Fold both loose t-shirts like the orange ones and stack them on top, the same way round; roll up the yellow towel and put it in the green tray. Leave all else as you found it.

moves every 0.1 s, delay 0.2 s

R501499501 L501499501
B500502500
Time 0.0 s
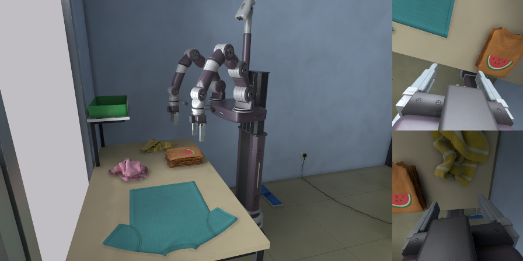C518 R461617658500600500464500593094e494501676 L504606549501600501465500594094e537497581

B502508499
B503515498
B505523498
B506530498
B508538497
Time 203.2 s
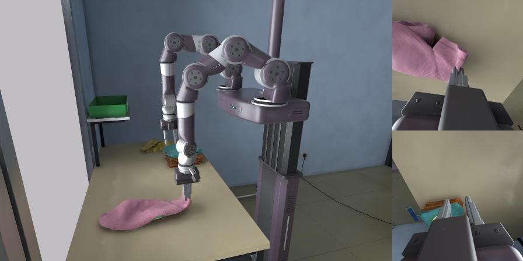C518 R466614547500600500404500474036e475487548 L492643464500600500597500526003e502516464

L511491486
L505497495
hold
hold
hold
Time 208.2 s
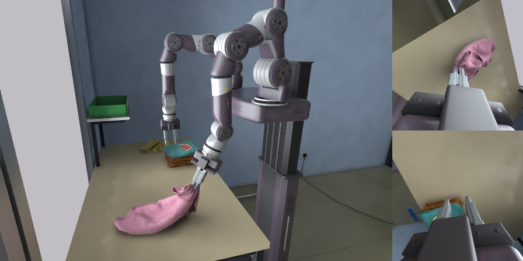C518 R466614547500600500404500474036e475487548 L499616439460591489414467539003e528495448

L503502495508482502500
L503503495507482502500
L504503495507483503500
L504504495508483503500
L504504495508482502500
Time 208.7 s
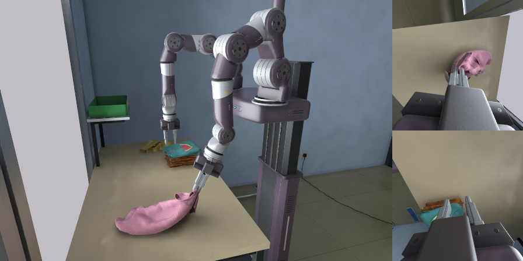C518 R466614547500600500404500474036e475487548 L500618436459591488409460507003e528496445

L504504494508482502500
L503503496506487502500
hold
hold
hold
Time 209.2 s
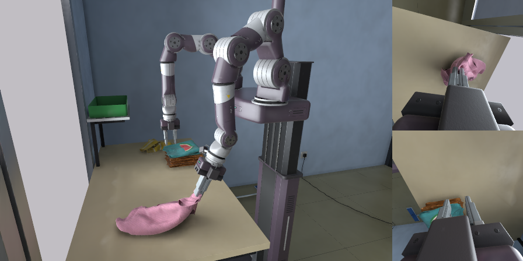C518 R466614547500600500404500474036e475487548 L501620434459591489412458477003e528499442

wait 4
R500500500
R498502497500500501500
R493505491501500503500
R487509485502499504500
R484513477503499505500
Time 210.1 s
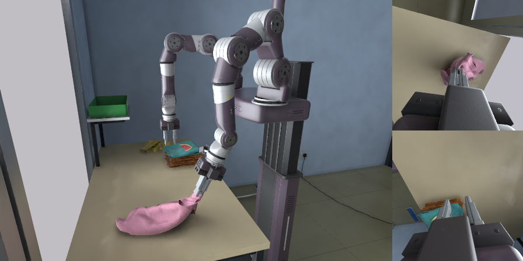C518 R465614546499600500404499474036e475488546 L501620434459591489412458477003e528499442

R483516470503499505500
R484518463503499505500
R489521457503498505500
R496522451503498504500
R505523446
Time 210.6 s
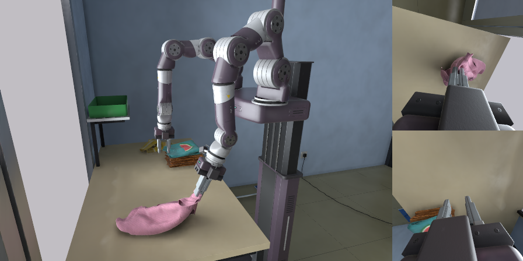C518 R457622533492600506404494472036e474496534 L501620434459591489412458477003e528499442

R515523443500498501500
R523523442498498499500
R530522444497498497500
R535520449496498495500
R536516455495497495500
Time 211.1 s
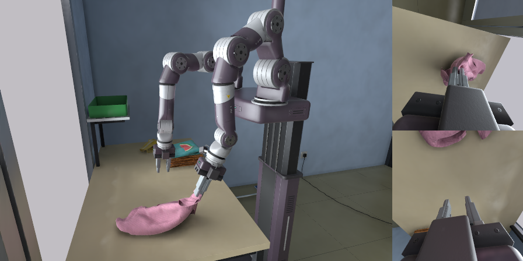C518 R461635504490599508405493469036e480510509 L501620434459591489412458477003e528499442

R534513462495497495500
R529510471496498495500
R522507481496499496500
R512502491
R505500498
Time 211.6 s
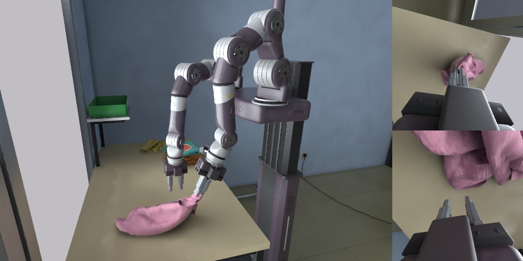C518 R478644481498600503406499465036e493520496 L502620433459591489412458477003e528499442

hold
hold
hold
hold
R500499502
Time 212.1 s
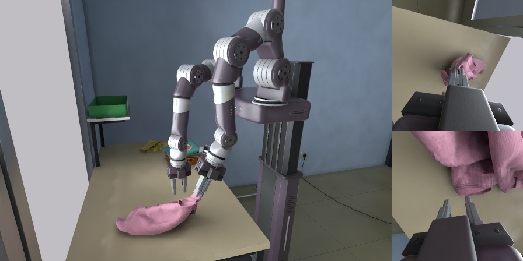C518 R481645478500600500406500465036e495521495 L501620434459591489412458477003e528499442

hold
R500499502
hold
hold
R501494510500500499500 L498489500499499502500
R501489519501500497500 L495478499499499505500
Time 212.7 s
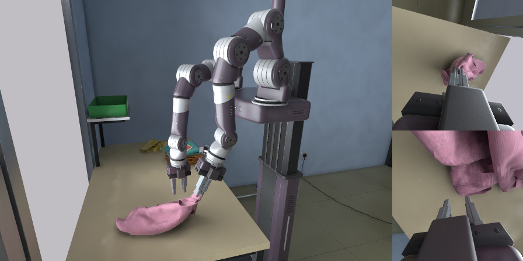C518 R481645479500600500406500465036e494521495 L502620434459591489412458477003e528499442

R501488523501500497500 L494473499499500506500
R501489524501500497500 L493473499498500506500
R500489524501500497500 L492473498498500506500
R499489524501500497500 L491472497498500506500
R499490524501500497500 L491471497499500506500
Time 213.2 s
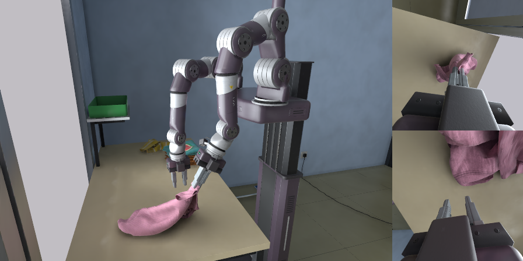C518 R481640489504600501406504465036e489514500 L498609433452587486416450477003e531489443

R498490525501500497500e494495507 L491470498499500506500e503479501
R497490526501500498500 L490469499498501507500
R496490528501501498500 L488468501498502507500
R496491531501501497500 L486466504498502508500
R495490531501502498500 L484464506498502508500
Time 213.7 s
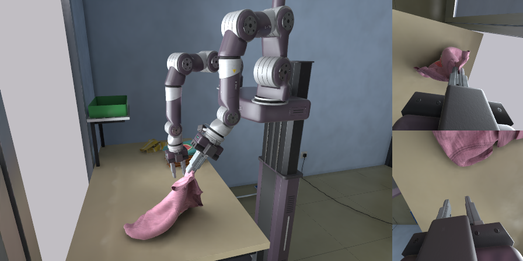C518 R479635500509600502407509465036e484509506 L494595431443581485422441479003e534479445

R495491532501502498500 L482464508498502508500
R494491531501501498500 L481463510498502508500
R494492530501501498500 L481464511498502509500
R495493528501501498500 L482465512499502509500
R496495525501501498500 L483466513499502508500
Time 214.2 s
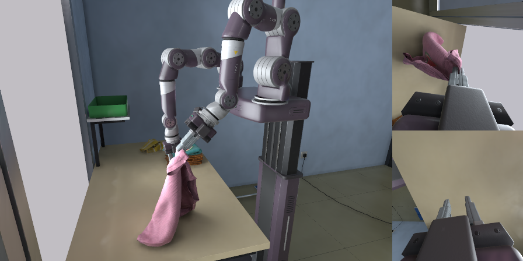C518 R476630516513599503406513468036e476504518 L485576434432572484430430484003e539467452

R496497522502502498500 L484468513498503508500
R496498519 L485471513498503507500
R497499517501501499500 L486472514499503506500
R497500515 L486473516500504506500
R497500515501501499500 L486473517500504506500
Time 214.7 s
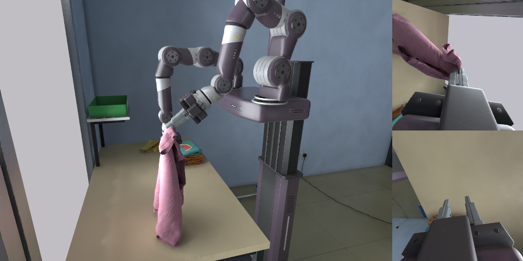C518 R473628529517598504406517470036e471502529 L475559441422561485440421489003e546460459

R497499514 L486474518499504506500
R497499513 L486475520499504506500
R498499512500501500500 L486476521500504506500
R498499511 L486476522500504506500
R498499510501501499500 L486477523499504506500
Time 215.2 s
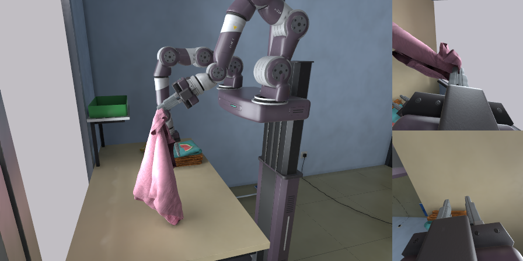C518 R471628537518598505406519472036e468502536 L467545450416553489448415494003e549454463

R498499508 L487478524499504506500
R499499506501501500500 L487479524500504506500
R499499505501501500500 L488481523500504506500
L493488515
hold
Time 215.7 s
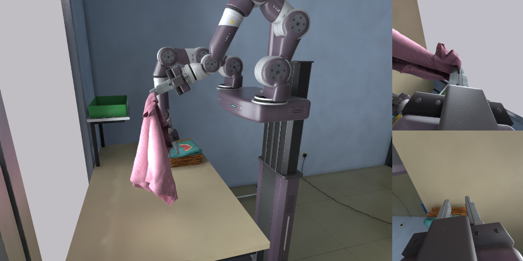C518 R470628542520598506406520474036e467503541 L459532464410543495457410498003e550450467

hold
hold
L502499500
hold
R501500499
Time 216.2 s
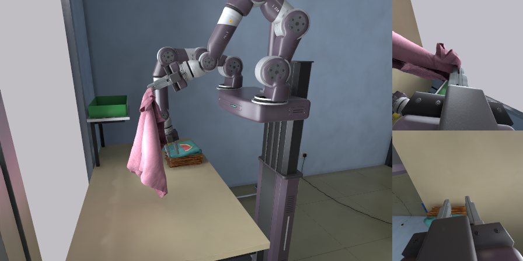C518 R470628543520598506406521474036e467503541 L458530466409541497459409498003e550450468

hold
hold
hold
hold
hold
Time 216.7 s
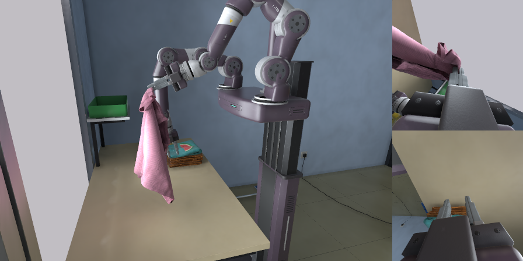C518 R470628542520598506406521474036e467503540 L458530466409541497459409498003e551450468

hold
hold
hold
hold
hold
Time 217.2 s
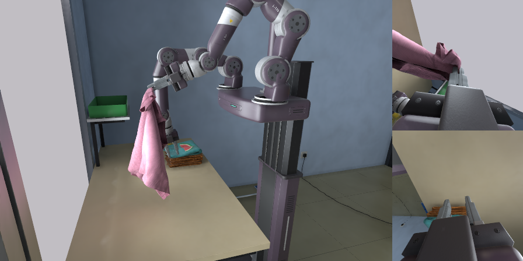C518 R470628542520598506406521474036e467503540 L458530466409541497459409498003e551450468

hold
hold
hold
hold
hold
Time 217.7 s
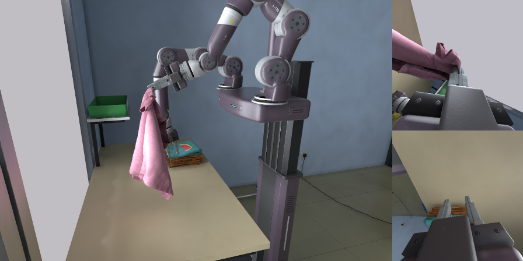C518 R470628542520598506406521474036e467503540 L458530466409541497459409498003e551450468

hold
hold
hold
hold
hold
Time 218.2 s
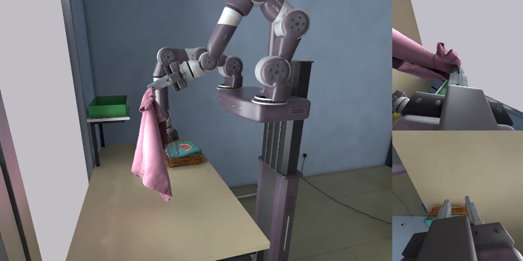C518 R470628542520598506406521474036e467503540 L458530466409541497459409498003e551450468

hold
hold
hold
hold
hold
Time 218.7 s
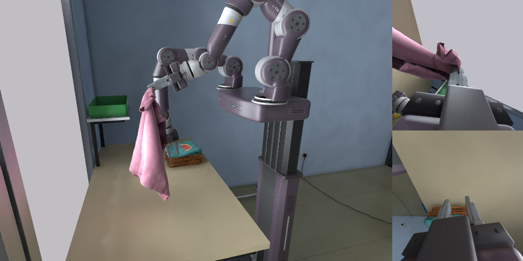C518 R470628542520598506406521474036e467503540 L458530466409541497459409498003e551450468

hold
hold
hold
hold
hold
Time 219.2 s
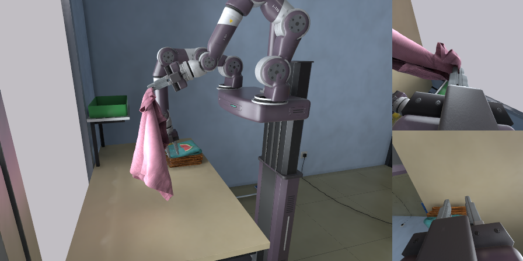C518 R470628542520598506406521474036e467503540 L458530466409541497459409498003e551450468

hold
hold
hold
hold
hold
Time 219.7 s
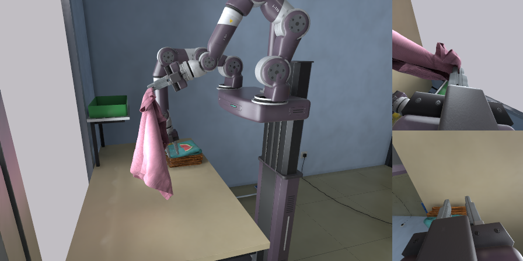C518 R470628542520598506406521474036e467503540 L458530466409541497459409498003e551450468

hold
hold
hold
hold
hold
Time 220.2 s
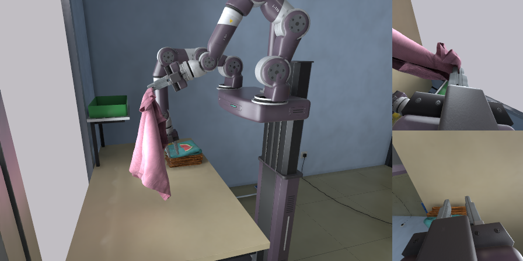C518 R470628542520598506406521474036e467503540 L458530466409541497459409498003e551450468

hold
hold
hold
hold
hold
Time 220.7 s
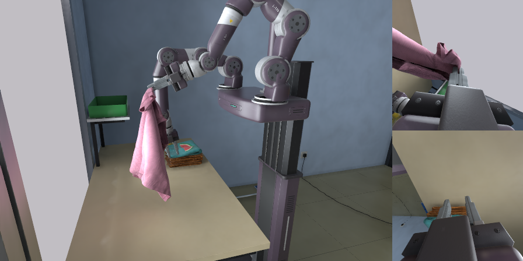C518 R470628542520598506406521474036e467503540 L458530466409541497459409498003e551450468

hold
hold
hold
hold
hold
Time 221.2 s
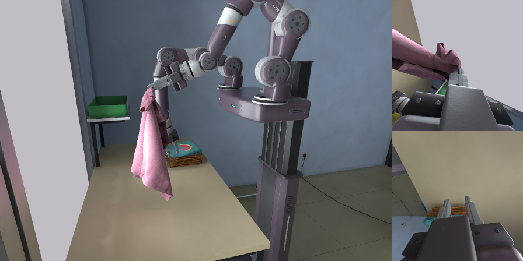C518 R470628542520598506406521474036e467503540 L458530466409541497459409498003e551450468

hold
L500499500 B499500500
L498499499 B497500500
L497498499 B495500500
L496498499 B494500500
L494498498 B492500500
L492499497 B489500500
L490499497 B488500500
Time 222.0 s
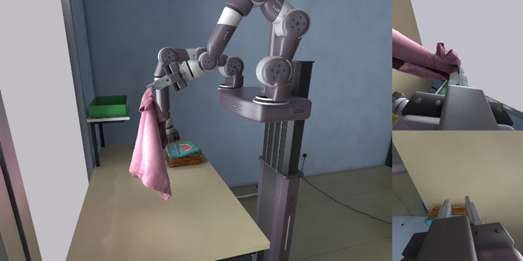C518 R471628543520598506406521474036e469503541 L457530466409541497459409498003e551450468

L490499497 B487500500
L488499496 B485500500
R501499500 L487499496 B484500500
L488499496 B485500500
L487498496 B484500500
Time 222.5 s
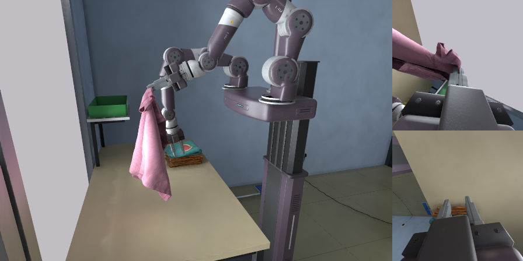C518 R478628545520598506406521474036e475503543 L457530466409541497459409498003e553452469

L486498496 B484500500
L487499496 B484500500
L488499496 B485500500
L489499496 B486500500
L490499496 B488500500
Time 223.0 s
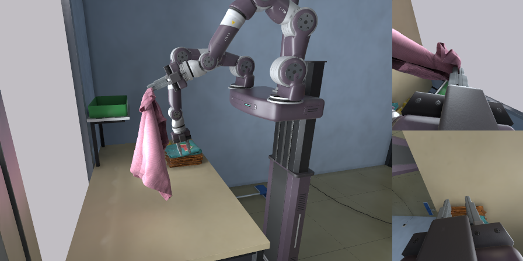C518 R486628547520598506406521474036e483503545 L457530467409541497459409498003e555454470

L491499497 B489500500
L492499497 B490500499
L494498498 B492500499
L497498499 B495500500
L499499499 B497500500
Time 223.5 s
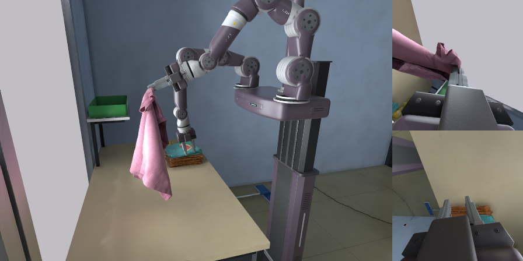C518 R492628549520598506406521474036e490503547 L458530466409541497459409498003e557455471

hold
L500499500
hold
hold
hold
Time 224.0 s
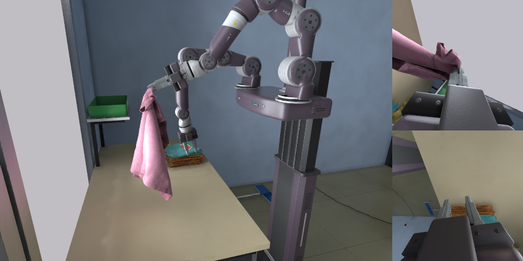C518 R494628549520598506406521474036e491503547 L458530467409541497459409498003e557456472

hold
hold
hold
hold
hold
hold
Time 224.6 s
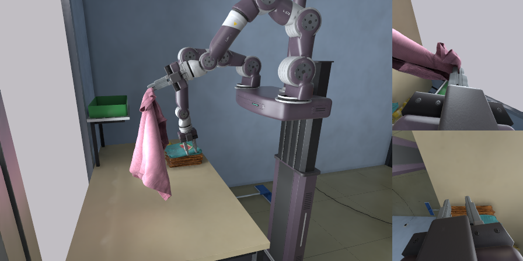C518 R494628549520598506406521474036e491503547 L458530467409541497459409499003e558456472

R492499495498500506500
R484499491496500512500
R484499490496500513500
R486499490497500511500
R486498490497500510503
R487498490497500511500
